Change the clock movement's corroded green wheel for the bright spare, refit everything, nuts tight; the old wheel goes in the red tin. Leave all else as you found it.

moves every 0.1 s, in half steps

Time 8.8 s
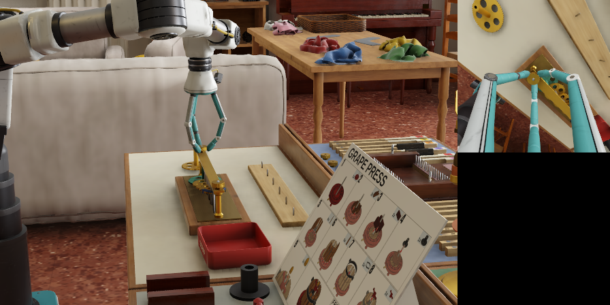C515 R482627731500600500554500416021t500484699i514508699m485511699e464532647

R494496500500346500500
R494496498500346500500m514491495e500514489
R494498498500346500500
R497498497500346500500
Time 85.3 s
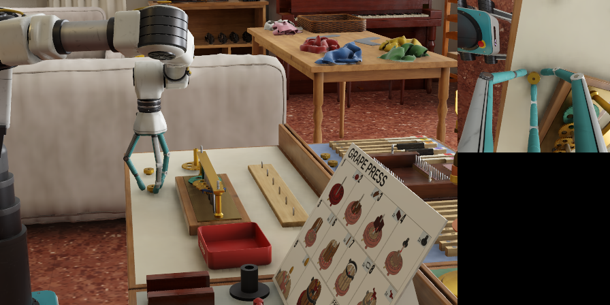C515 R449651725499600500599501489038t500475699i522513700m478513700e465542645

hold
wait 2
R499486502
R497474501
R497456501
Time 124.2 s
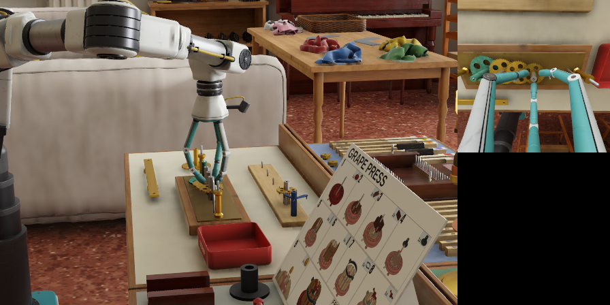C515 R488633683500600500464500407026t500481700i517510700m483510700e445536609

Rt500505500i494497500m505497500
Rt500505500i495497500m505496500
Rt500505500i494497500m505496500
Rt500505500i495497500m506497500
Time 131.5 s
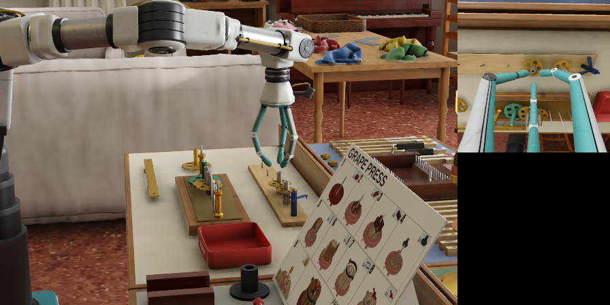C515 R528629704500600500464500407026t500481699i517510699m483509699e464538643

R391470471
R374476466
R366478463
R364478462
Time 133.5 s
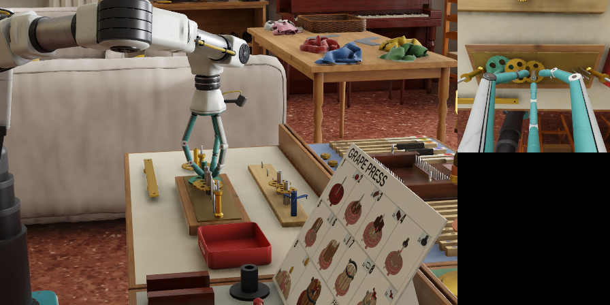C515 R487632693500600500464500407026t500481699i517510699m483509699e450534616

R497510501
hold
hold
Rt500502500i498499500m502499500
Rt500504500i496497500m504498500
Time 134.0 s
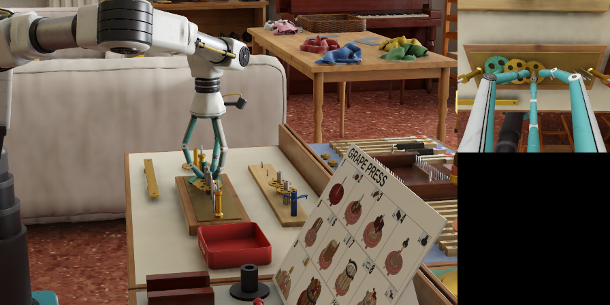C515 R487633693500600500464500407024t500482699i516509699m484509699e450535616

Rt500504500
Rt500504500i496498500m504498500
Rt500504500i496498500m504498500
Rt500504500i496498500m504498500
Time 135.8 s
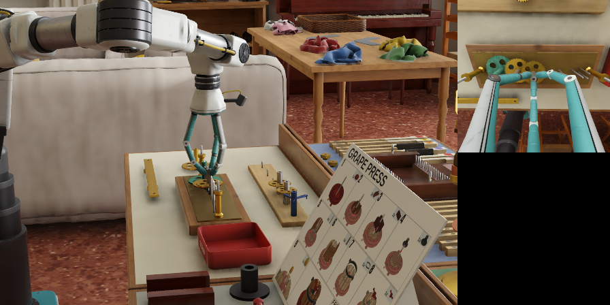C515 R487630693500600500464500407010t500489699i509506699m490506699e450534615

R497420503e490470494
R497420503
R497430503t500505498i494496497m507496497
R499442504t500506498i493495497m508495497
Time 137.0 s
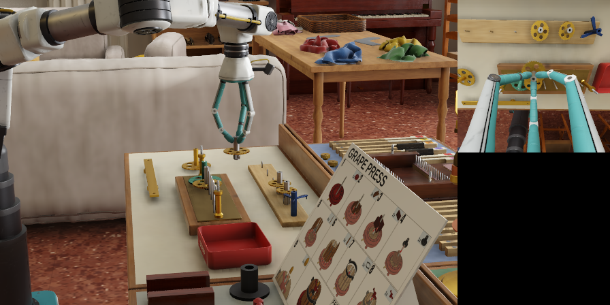C515 R506615708499600500464499407009t500489699i509506699m490506699e459528634

R609530594
R603538589
R584550571
R560560551
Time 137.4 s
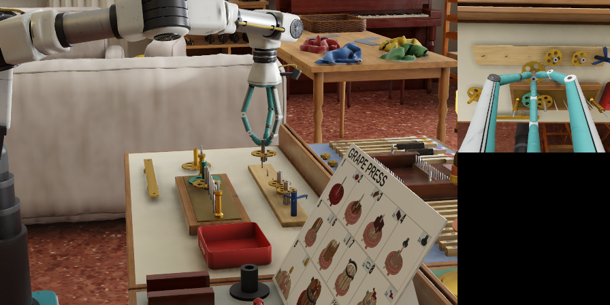C515 R523621721499600500464499407009t500489699i509506699m490506699e466534655

R534558528
R514546514
R504530506
R499516504
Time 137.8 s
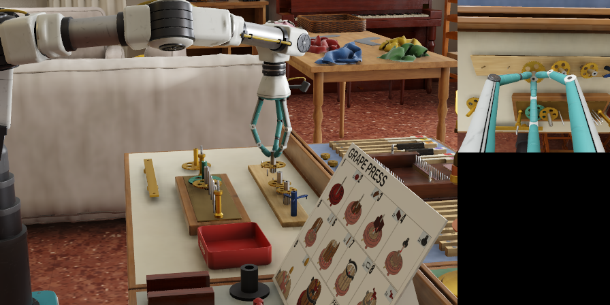C515 R528630725499600500464500407009t500489699i509506699m490506699e468540661

hold
R497502501
hold
hold
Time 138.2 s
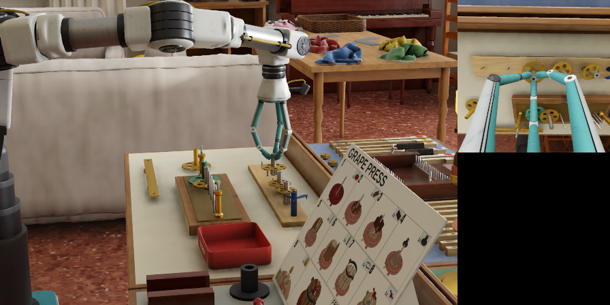C515 R528631725500600500464500407009t500489699i509506699m490506699e468540661

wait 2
R496496500
R494498498498500499500
R496502499
R496506500
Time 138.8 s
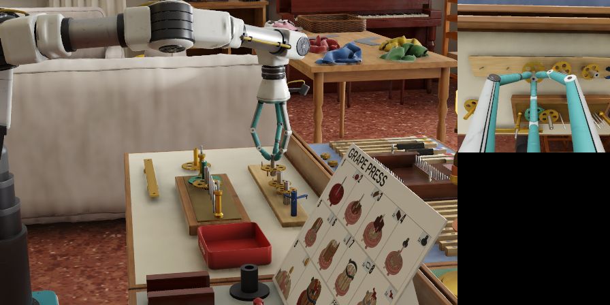C515 R528632725500600499464499407009t500489699i509506699m490506699e468540661

R497508501
R497510501
R497508501
R497506501
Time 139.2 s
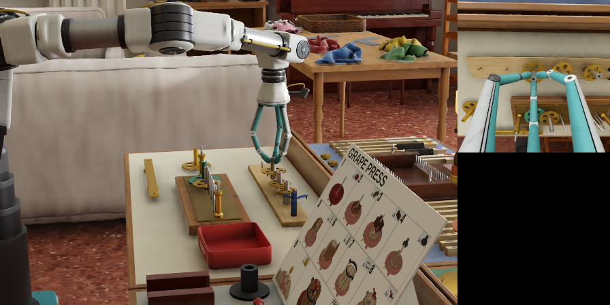C515 R528634725500600499464499407009t500489699i509506699m490506699e468541661

hold
Ri494494498
hold
hold
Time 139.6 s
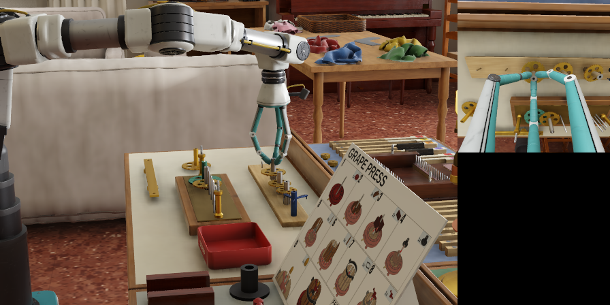C515 R528634725500600499464499407010t500489699i510505699m490506699e468542661

R497502501
R497506501i492495497
R497512501
R497512501
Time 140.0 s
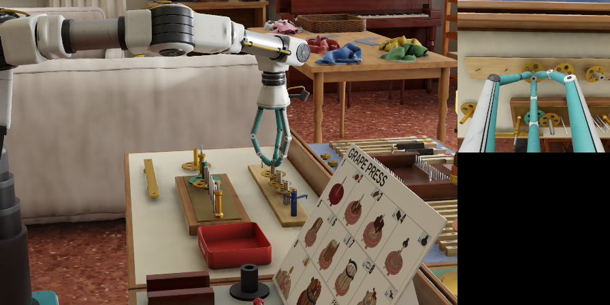C515 R528636725500600499464499407009t500489699i510505699m490506699e468542661

R497510501
R497506501t500505499i494496498m505496498
Rt500502499i498499499m502499499
R497500501t500499500i501500500m499500500
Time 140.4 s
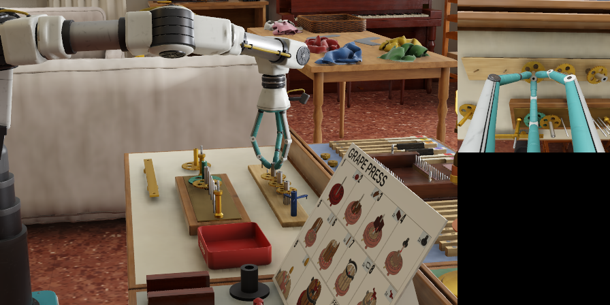C515 R528637725500600499464499407011t500488699i510506700m490506699e468543661

Rt500499500i501501500m499501500
Rt500498500i502501500m499501500
Rt500498500i502501500m498501500
Rt500495500i506503500m495503500
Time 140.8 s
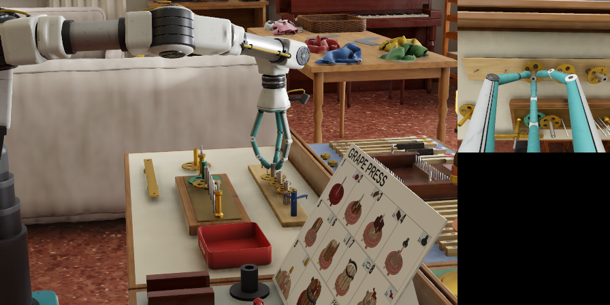C515 R528637725500600499464499407016t500485699i513507700m487507699e468543662

Rt500495500
Ri503502500
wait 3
R497486501
R497474501
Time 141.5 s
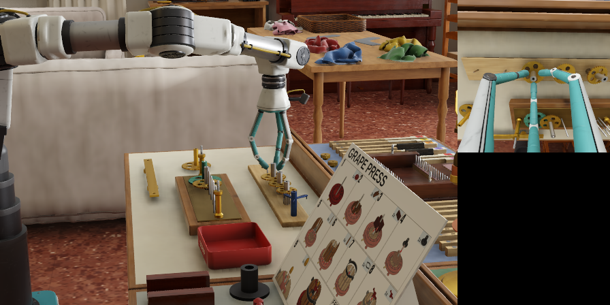C515 R528637725500600499464499407025t500481699i517509700m484510699e468543662

R496458500
R493446497
R475446488e492464471
R449452476
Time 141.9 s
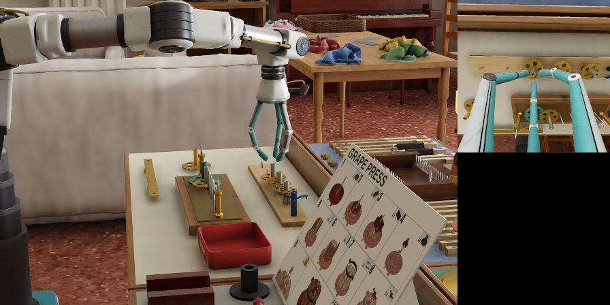C515 R527630724500600499464500407025t500481699i517509700m484510699e468539660

R419464460
R395470449
R379476440
R372478438
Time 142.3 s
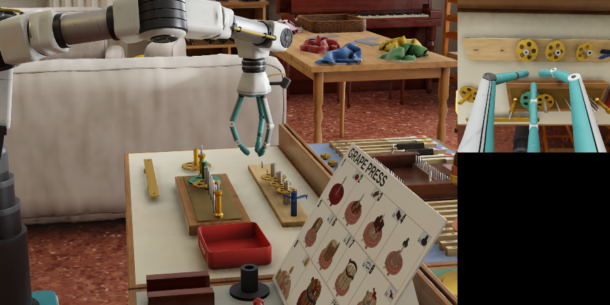C515 R513626717501600499464500407025t500481699i517509700m484510699e464533645

R368480436e458476393
R372480438e455478401
R386484445
R406492455
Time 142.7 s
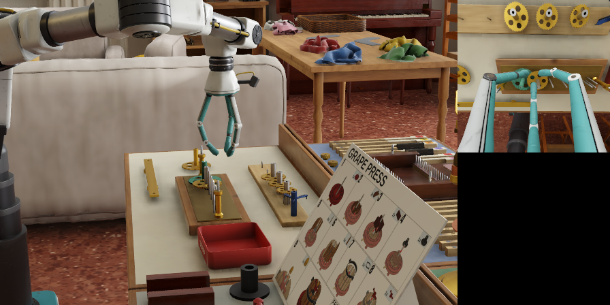C515 R494623708501600500464500407025t500481699i517509700m484510699e457529629

R434506470
R462516483
R481516493
R490512498
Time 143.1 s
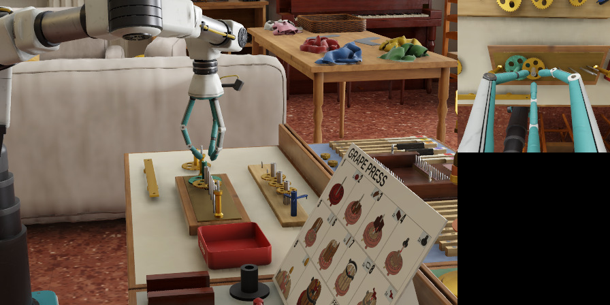C515 R486625704500600499464500407025t500481699i517509700m484510699e454529624

hold
hold
R497500501
hold
hold
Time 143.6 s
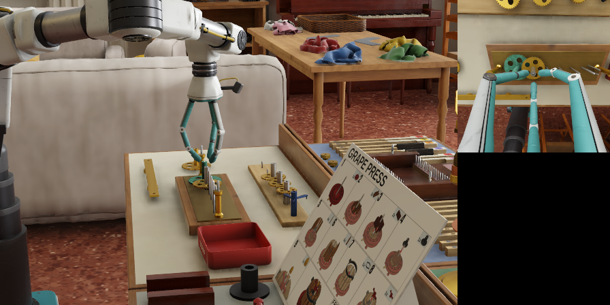C515 R485626703500600499464499407025t500481699i517509700m484510699e454530624

hold
R497508503
R499520504
R499534502
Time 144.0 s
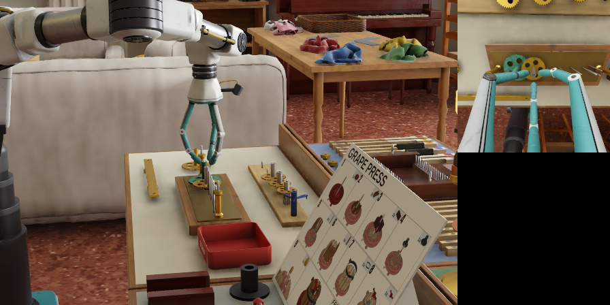C515 R485628704500600499464499407025t500481699i517509700m484510699e454530624

R499538502
R499532502
R497522501
hold
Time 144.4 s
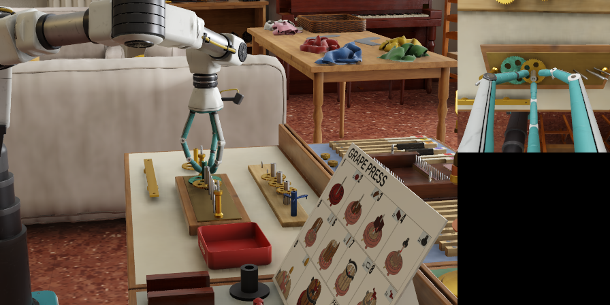C515 R485633704500600499464499407025t500481699i517509700m484510699e455533625

hold
hold
Rt500503500i497499500m502499500
Rt500505500i495497500m504498500
Rt500505500i495497500m504498500
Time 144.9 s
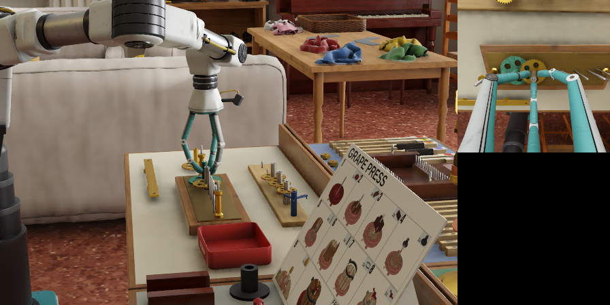C515 R485633704500600499464499407018t500485699i513507700m486508699e455533625

Rt500505500i495497500m504498500
Rt500505500i495497500m504497500
Rt500505500i495497500m504497500
Rt500502499i497498498m502499499
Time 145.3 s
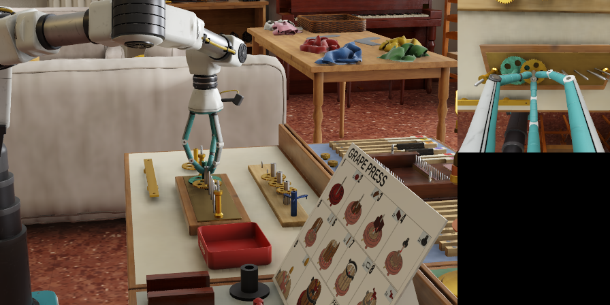C515 R485633704500600499464499407011t500489700i509505701m489507700e455533625

Rt500505498i492495496m507496497
Rt500507497i491494496m509495496
Ri491495497
Rm508495497
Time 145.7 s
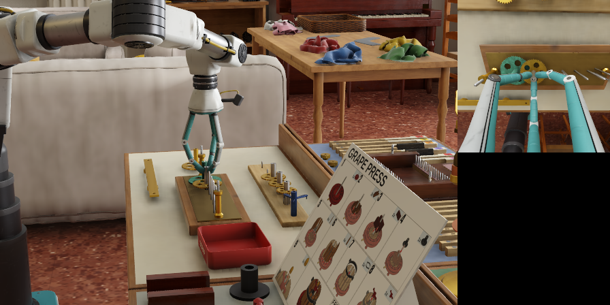C515 R485633704500600499464499407009t500489699i508505700m490507699e455533625

hold
hold
R497486501
R497474501
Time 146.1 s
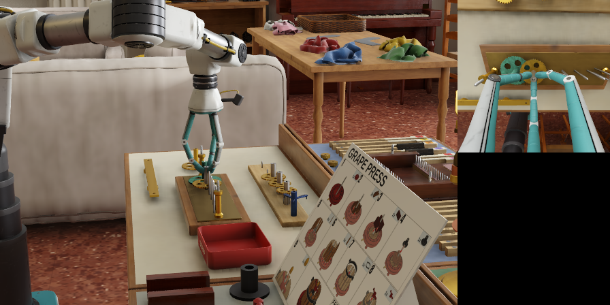C515 R485633704500600499464499407009t500489699i508505700m490507699e455533625

R497450501
R497432501i492494497e489474489
R497422501e488468491
R497422501
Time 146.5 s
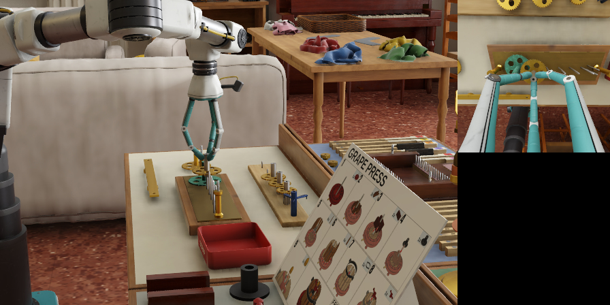C515 R485623704500600499464500407009t500489699i508505700m490507699e454530624

R497430501500500500500
R499440504
R505448508
R514456518
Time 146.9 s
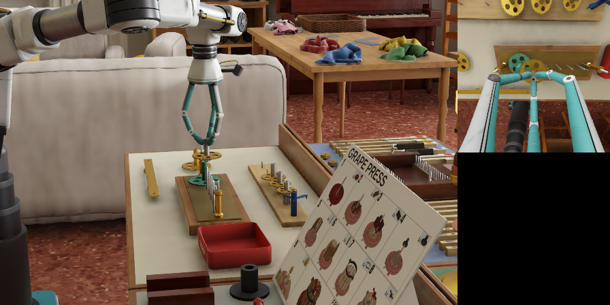C515 R486614704500600500464500407009t500489699i508505700m490507699e453526623

R532472538i493493496
R552490561
R571506581e543504589
R585516595e545508605
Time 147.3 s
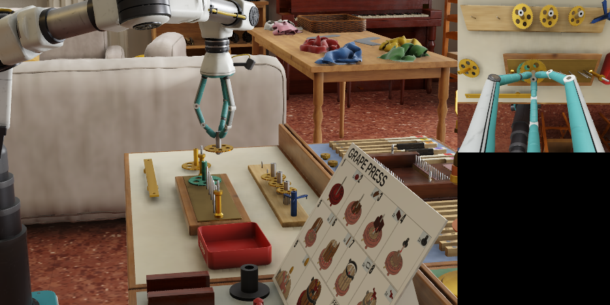C515 R495613713500600499464499407009t500489699i509505699m490506699e457525632

R591518602
R594520605
R594520605
R594522605
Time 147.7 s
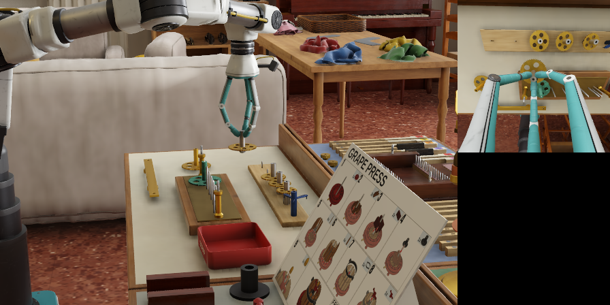C515 R510617729499600499464499407009t500489699i509505699m490506699e464528652

R590528601i492494497m507494497
R582538592
R562552571
R541560548
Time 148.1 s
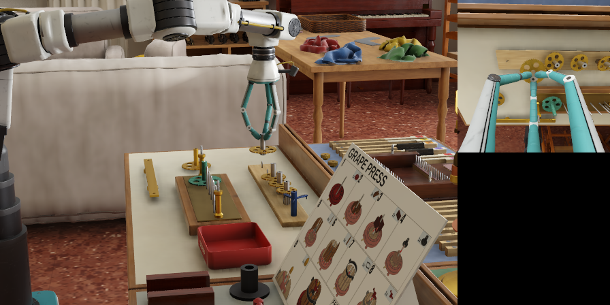C515 R523623743499600499464499407009t500489699i509505699m489506699e468535672

R522554526
R508542512
R503526503
R499516502
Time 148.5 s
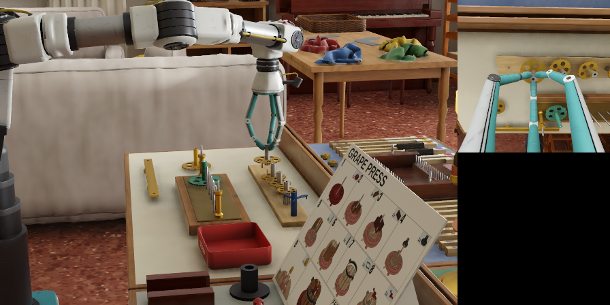C515 R525630745500600499464499407009t500489699i509505699m489506699e468541677

R497506501501500498500
hold
hold
hold
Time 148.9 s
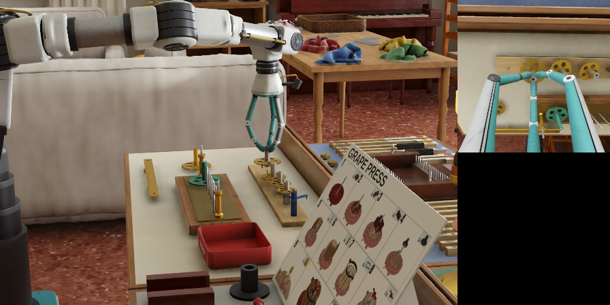C515 R525631745500600500464500407009t500489699i509505699m489506699e468542677

R498498499
R496500499
R496502499
R496506499
R498508499
